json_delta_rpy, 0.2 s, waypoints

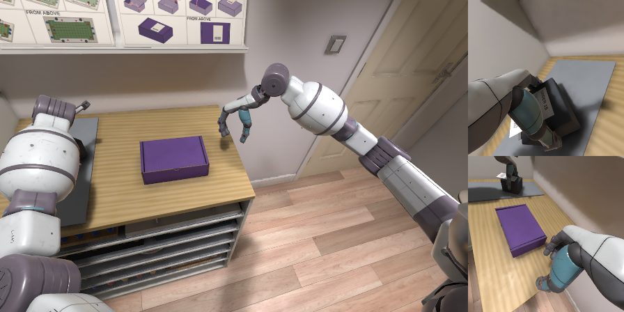R 769 -88 1022, -30 11 -95, 84 49 -21, 58, tips 21 19 153, 29 97 155, 6 97 154. L 970 493 938, 0 0 -100, -71 -70 0, 119, tips 22 10 151, 32 -140 149, 6 -128 154. Base. Camera 226 276 1630, 55 -39 -74, -44 -89 14

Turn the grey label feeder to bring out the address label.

{"right": {"position": {"x": -0.7, "y": -0.2, "z": 0.4}, "rotation": {"roll": 0.1, "pitch": 0.0, "yaw": 0.0}, "thumb": {"thumb_x": 0.2, "thumb_y": -0.2, "thumb_z": 0.0}, "index": {"index_x": 0.0, "index_y": 0.2, "index_z": 0.0}, "middle": {"middle_x": 0.0, "middle_y": -0.6, "middle_z": 0.0}}, "left": {"position": {"x": -0.9, "y": -0.5, "z": 3.0}, "rotation": {"roll": 0.4, "pitch": 0.3, "yaw": 11.0}, "grip": 0.90, "thumb": {"thumb_x": 4.0, "thumb_y": -8.0, "thumb_z": 1.0}, "index": {"index_x": -4.0, "index_y": 29.0, "index_z": 8.0}, "middle": {"middle_x": 0.0, "middle_y": 8.0, "middle_z": 1.0}}}
